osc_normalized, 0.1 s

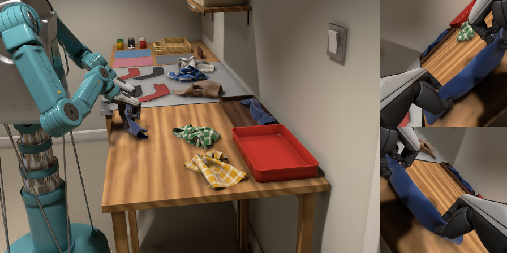R 367 -87 40, 0 0 -100, 99 13 0, 0, tips 14 33 126, 17 51 126, 7 44 66. L 364 93 40, 0 0 -100, -100 7 0, 0, tips 16 -35 124, 17 -53 124, 7 -45 62. Base. Camera 312 -1584 603, 17 91 -37, 98 -20 -3

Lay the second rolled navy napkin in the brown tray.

[-0.001, 0.000, 0.013, 0.000, 0.000, 0.000, 1.00, 0.000, 0.000, 0.000, 0.000, 0.000, 0.000, 0.000, 0.000, 0.000, 0.000, 0.000, 0.012, 0.000, 0.000, 0.000, 1.00, 0.000, 0.000, 0.000, 0.000, 0.000, 0.000, 0.000, 0.000, 0.000, 0.000, 0.000, 0.000]
